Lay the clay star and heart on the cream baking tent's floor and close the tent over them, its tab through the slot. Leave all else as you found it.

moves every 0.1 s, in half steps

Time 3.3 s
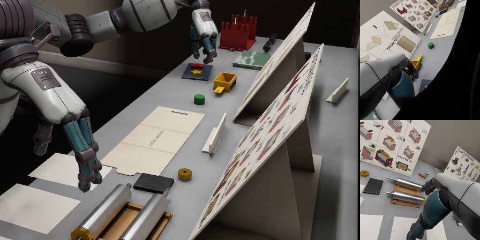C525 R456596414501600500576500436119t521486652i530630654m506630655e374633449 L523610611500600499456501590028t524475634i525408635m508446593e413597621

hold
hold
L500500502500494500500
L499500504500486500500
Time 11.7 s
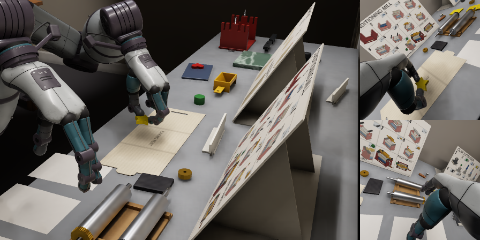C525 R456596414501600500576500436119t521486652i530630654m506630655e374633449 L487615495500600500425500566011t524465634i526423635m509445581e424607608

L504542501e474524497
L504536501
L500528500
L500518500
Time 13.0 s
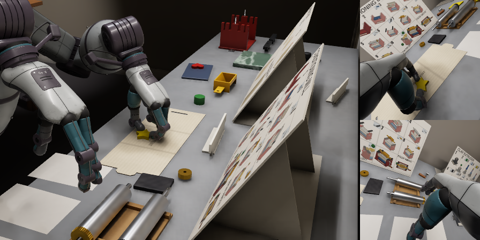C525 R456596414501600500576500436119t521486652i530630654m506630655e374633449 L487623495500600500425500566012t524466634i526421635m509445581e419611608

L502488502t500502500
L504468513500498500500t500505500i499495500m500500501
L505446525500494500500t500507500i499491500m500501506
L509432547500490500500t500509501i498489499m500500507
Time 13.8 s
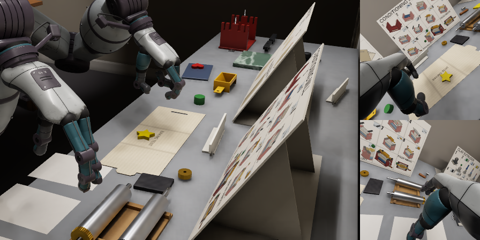C525 R456596414501600500576500436119t521486652i530630654m506630655e374633449 L492605517500600499413501549029t524476633i524408635m509446592e415609612

L524496607502464500500
L524502607502462500500
L524504607504462501500
L526504607504464501500
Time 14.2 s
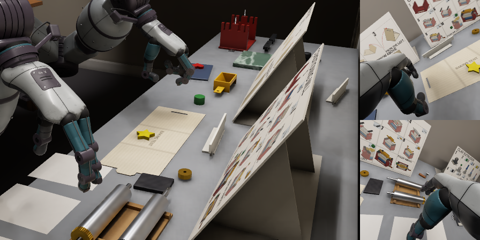C525 R456596414501600500576500436119t521486652i530630654m506630655e374633449 L497604540500600499403500524029t524476633i525407635m509446592e404613614

L526502607502464500500
L524502607502464500500
L524502607504462501500
L524502607504462501500
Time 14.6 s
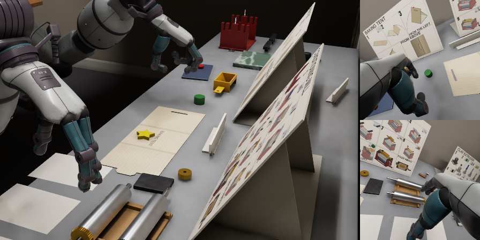C525 R456596414501600500576500436119t521486652i530630654m506630655e374633449 L502604562500600498400500498029t524476633i525407635m509446592e397616614

L524502607502464500500
L524502607502464500500
L524504607504462501500
L524504607504462501500
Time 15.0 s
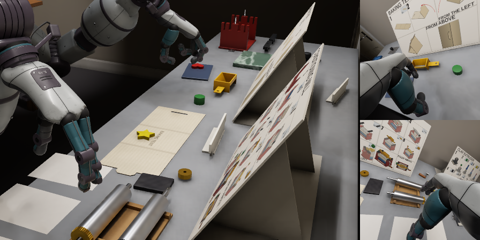C525 R456596414501600500576500436119t521486652i530630654m506630655e374633449 L507605585499600499404499471029t524476633i525407635m509446592e395616615

L524502607502464498500
L526502609502464498500
L524502608504462501500
L524506607504464501500
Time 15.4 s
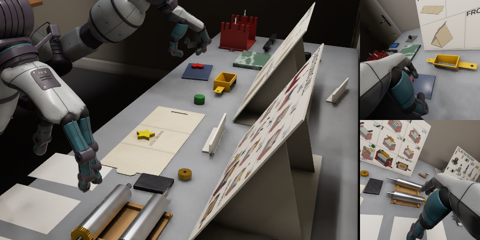C525 R456596414501600500576500436119t521486652i530630654m506630655e374633449 L512605608499600499415499447029t524476633i525407635m509446592e396614616

L525508605502466498500
L522518596502472498500
L519526583504480501500
L514528564504486501500
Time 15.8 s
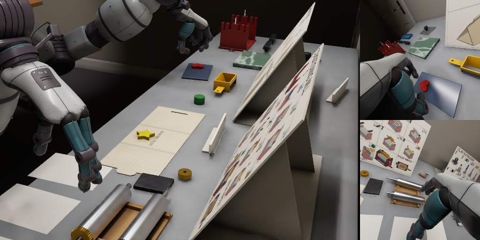C525 R456596414501600500576500436119t521486652i530630654m506630655e374633449 L516608627499600499426499433029t524476633i525407635m509446592e398613616

L510522543502490498500
L506512522
hold
hold
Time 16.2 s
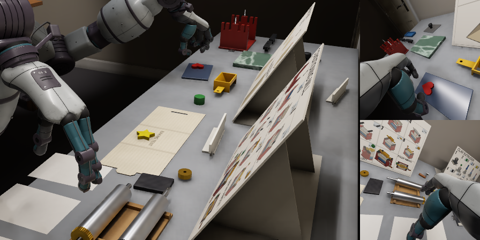C525 R456596414501600500576500436119t521486652i530630654m506630655e374633449 L518610631500600499428500431029t524476633i525407635m509446592e398613616

L500502500
hold
hold
L504516499
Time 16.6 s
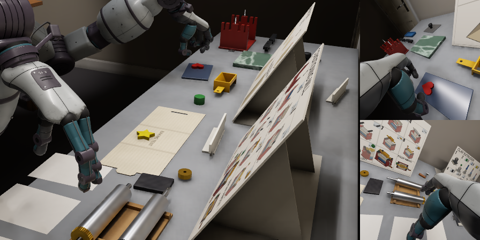C525 R456596414501600500576500436119t521486652i530630654m506630655e374633449 L518611631500600500428500431029t524476633i525407635m509446592e398613616

L509530498e494502501
L511542498e492506498
L511542498502500500500
L507538497
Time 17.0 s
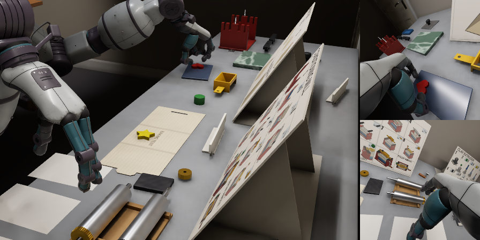C525 R456596414501600500576500436119t521486652i530630654m506630655e374633449 L520620631499600500428500430029t524476633i525407635m509446592e396614616

L502526498
L500518498
L500512500
L500508500
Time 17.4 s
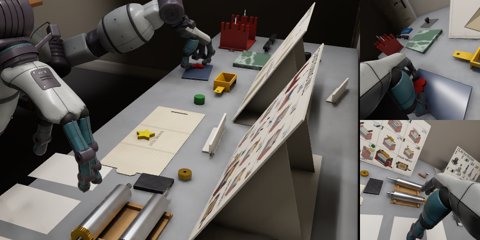C525 R456596414501600500576500436119t521486652i530630654m506630655e374633449 L520622630500600501428500430029t524476633i525408634m509446592e395616615

hold
Li500500501
hold
Lt501499500i500502501
Lt500496500i500505501
L498504500t500496500
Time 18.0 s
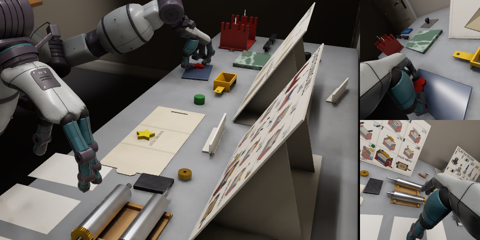C525 R456596414501600500576500436119t521486652i530630654m506630655e374633449 L520622630500600501428501430025t524474633i525411634m509446592e395616615

Lt500495500i500504501
Li500504501
Lt500497500i500504501
L500504500t500502500i500500501
L500504500t500500499i500501499m500500498
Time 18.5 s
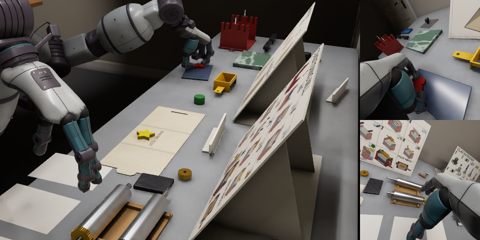C525 R456596414501600500576500436119t521486652i530630654m506630655e374633449 L520622630500600501428501430022t524472633i525414635m509446592e395616615

Lt500498499i500502499m500501496
Lt500496499i500503499
Lm500500496
Lm500500496
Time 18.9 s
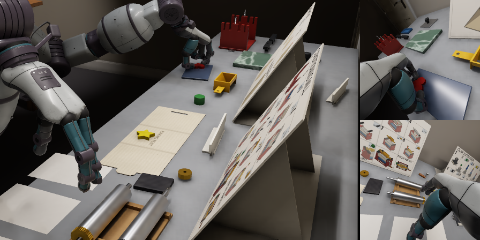C525 R456596414501600500576500436119t521486652i530630654m506630655e374633449 L520623630500600501428500430020t524470633i525414634m509446587e395616615

Li500503500m500500496
L500500502m500500496
L500494502m500500497
L500486498m500499497
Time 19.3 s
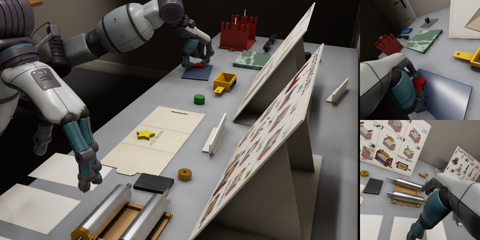C525 R456596414501600500576500436119t521486652i530630654m506630655e374633449 L520622630500600500428500430020t524470633i525414635m509446582e395616615

L499466485500504500500
L495446471500510500500
L493432450500516500500
L491430431500522502500
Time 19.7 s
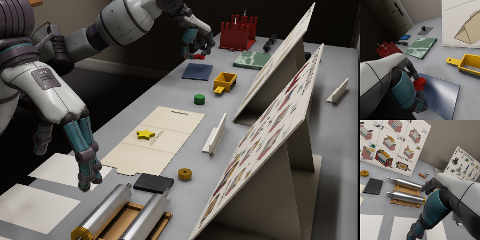C525 R456596414501600500576500436119t521486652i530630654m506630655e374633449 L519610622500600501422501437020t524470633i525414635m509445581e398614616

L489448420500528502500
L487470418498534502500
L489488418498538502500
L489496420498538500500e492502500
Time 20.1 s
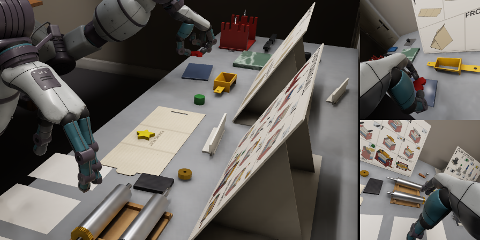C525 R456596414501600500576500436119t521486652i530630654m506630655e374633449 L516604605500600501409500458020t524470633i525414635m509445581e399613616

L489500422498538500500
L488502424498538502500
L488502424498538502500
L490500423498538500500
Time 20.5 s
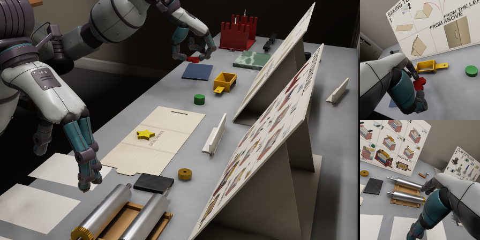C525 R456596414501600500576500436119t521486652i530630654m506630655e374633449 L514604589500600501401500485020t524470633i525414635m509445581e398613617

L490500423498538500500
L489502422498538502500
L489500422498536502500
L489500422496536501500
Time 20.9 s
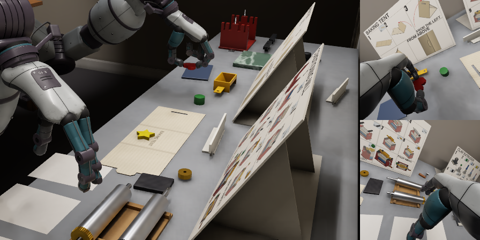C525 R456596414501600500576500436119t521486652i530630654m506630655e374633449 L512604572500600501401500512020t524470633i525414635m509445581e399612616

L490500423496538499500
L490500425498538500500
L488500424498538502500
L489500422498538502500
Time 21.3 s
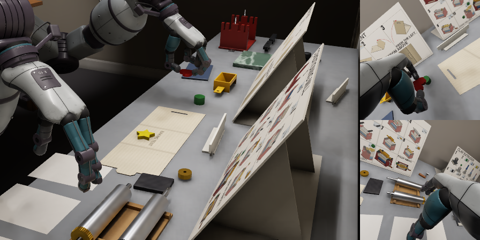C525 R456596414501600500576500436119t521486652i530630654m506630655e374633449 L509604556500600501408499539020t524470633i525414635m509445581e403611616

L490500423498538500500
L490500423498538500500
L489500422498538502500
L489500422498538502500
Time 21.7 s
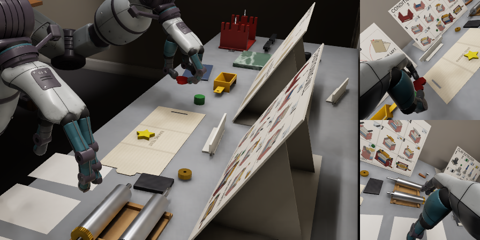C525 R456596414501600500576500436119t521486652i530630654m506630655e374633449 L507604540500600501422499563020t524470633i525414635m509445581e409608616

L490502423498538502500
L490500423496538499500
L490500425496538499500
L488500424498536502500
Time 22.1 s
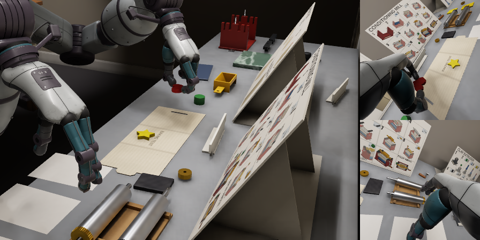C525 R456596414501600500576500436119t521486652i530630654m506630655e374633449 L505604524500600501442500582020t524470633i525414635m509445581e418603615

L490500423498536502500
L491502421498538502500
L489504420498538500500
L487508418498536500500
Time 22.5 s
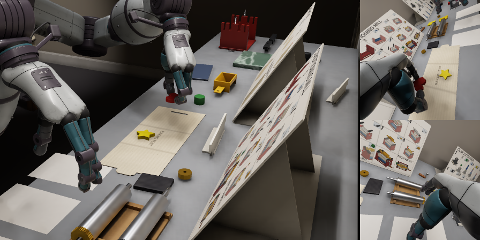C525 R456596414501600500576500436119t521486652i530630654m506630655e374633449 L502605507500600501466499594020t524470633i525414635m509445581e430595613

L487520418498532502500
L490532423496526501500
L493532440496518501500
L494524458498512500500
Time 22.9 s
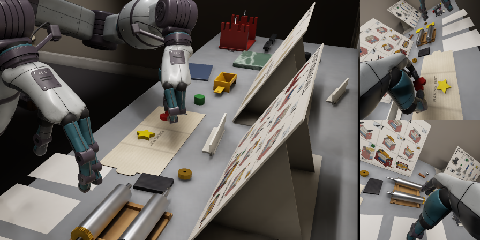C525 R457596414501600500576500436119t521486652i530630654m506630655e374633449 L500610492499600501483499599020t524470633i525414635m509445581e440588609

L496512477498506500500
L500504492
hold
hold
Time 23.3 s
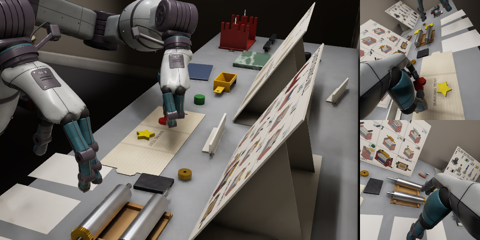C525 R456596414501600500576500436119t521486652i530630654m506630655e374633449 L500611491500600500484500599020t524470633i525414635m509445581e441588608

L500516498498500500500
L501532496
L501542496
L501540496
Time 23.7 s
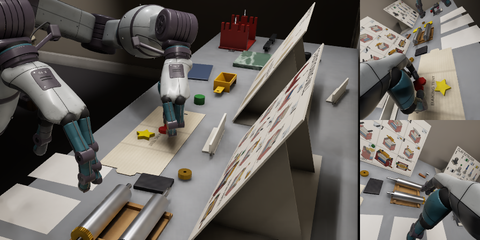C525 R456596414501600500576500436119t521486652i530630654m506630655e374633449 L500618490500600499485501599020t524470633i525414635m509445581e440591607

L499534496
L498526498
L500518500
L500514500
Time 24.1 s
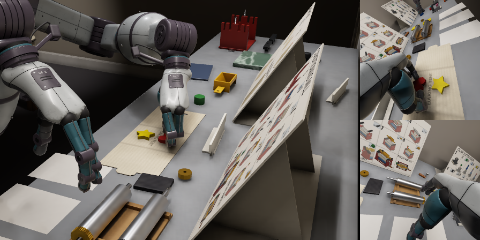C525 R456596414501600500576500436119t521486652i530630654m506630655e374633449 L500623489500600499485500599020t524470633i525414635m509445581e438593607

hold
hold
hold
Lt501499500
L502498500i500501500
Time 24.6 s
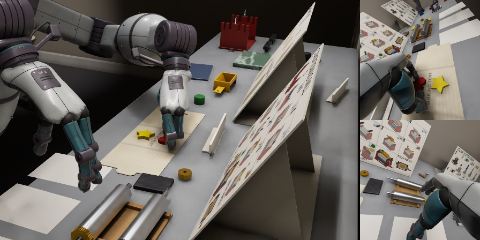C525 R456596414501600500576500436119t521486652i530630654m506630655e374633449 L500624489500600499485501599020t524470633i525414635m509445581e438594607

Lt500501500i500499500
L500496500
L500494500t499501500i500499500
L500488502t500501500i500499500
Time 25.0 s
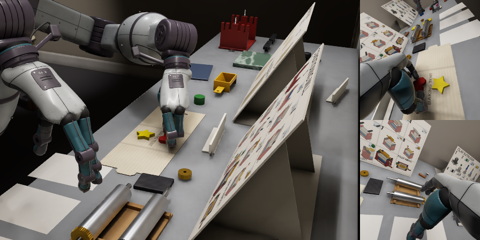C525 R456596414501600500576500436119t521486652i530630654m506630655e374633449 L500623489500600499485501599022t524471633i525412635m509445581e438593607

L500472510500498500500t500504500i500497499
L500452522502496500500t500505500i499496500m500501504
L500436543504492501500m500500507e493482517
L500432561507490503500m500500508
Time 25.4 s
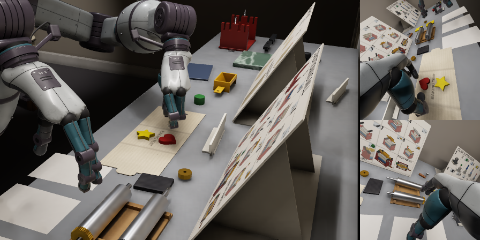C525 R456596414501600500576500436119t521486652i530630654m506630655e374633449 L500612496500600501480499598029t524476633i525408635m509446586e438590609

L501446580511486506500i500499500m500500507
L503462588513480507500
L502484594515476507500m499500503
L503498598519474508500
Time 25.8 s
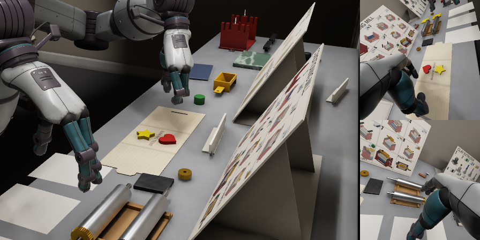C525 R456596414501600500576500436119t521486652i530630654m506630655e374633449 L500605515494599509466490594029t524476633i525408635m508446592e431590615

L503504600520474510500m500500501
L503504598520472510500
L503506598519472508500
L503506598519474508500
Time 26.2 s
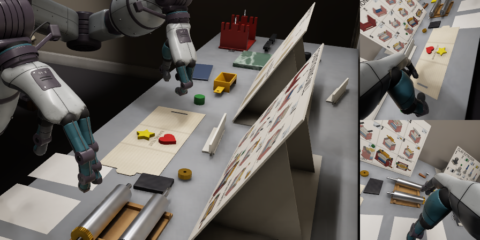C525 R456596414501600500576500436119t521486652i530630654m506630655e374633449 L501606537486597519449476583029t524476633i525408635m509446593e423592619

L503506592519476508500
L502504582517478507500
L504504564513482505500
L501504545509488504500
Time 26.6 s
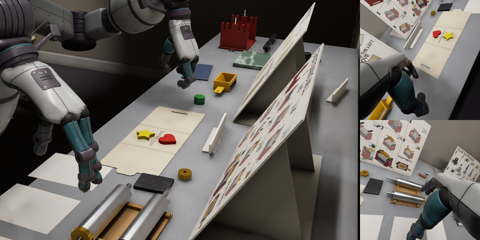C525 R456596414501600500576500436119t521486652i530630654m506630655e374633449 L501606553478594525439467572029t524476633i525408635m509446593e418593621

L501502525507494503500
hold
hold
hold
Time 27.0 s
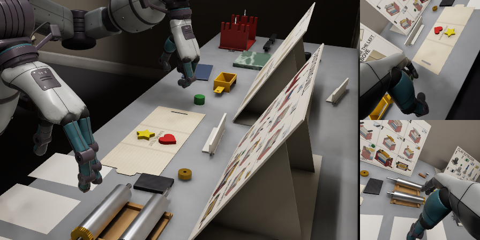C525 R456596414501600500576500436119t521486652i530630654m506630655e374633449 L501606555476593527438464570029t524476633i525408635m509446593e418592622

hold
R504496503498498498500
R511490508498496498500e504496489
R520482514497492495500e508494479
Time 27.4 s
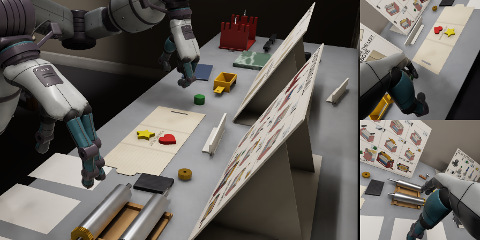C525 R458594415502600499578498437119t521486652i530630654m506630655e374633448 L501606555476593527438464570029t524476633i525408635m509446593e418592622

R527474519495488493500e510492471
R534470527496484491500e513490466
R538464534494482491500e514486460
R541460541494478489500e515482454
